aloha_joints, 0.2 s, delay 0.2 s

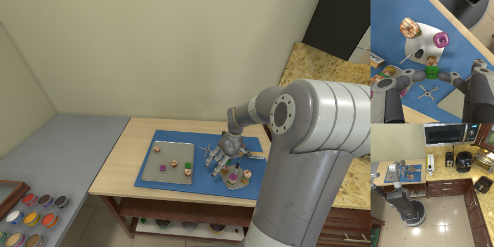R joints 20 16 12 116 -19 57 -138, 516 -77 112, 0 0 -100, -45 89 0, 25, tips 0 -26 158, 30 105 172, 0 22 160, -30 100 173. Torso joints 732. Base. Head -2 39. Camera 26 153 753, 78 -3 -63, -4 -100 0
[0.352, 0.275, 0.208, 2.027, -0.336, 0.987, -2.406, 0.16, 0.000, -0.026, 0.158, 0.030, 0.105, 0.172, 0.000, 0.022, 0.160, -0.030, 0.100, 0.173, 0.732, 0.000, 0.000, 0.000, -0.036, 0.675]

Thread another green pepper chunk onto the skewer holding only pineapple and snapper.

[0.345, 0.341, 0.202, 2.057, -0.326, 0.875, -2.358, 0.07, 0.000, -0.023, 0.157, 0.030, 0.111, 0.168, 0.000, 0.017, 0.158, -0.030, 0.101, 0.173, 0.732, 0.000, 0.000, 0.000, -0.036, 0.675]
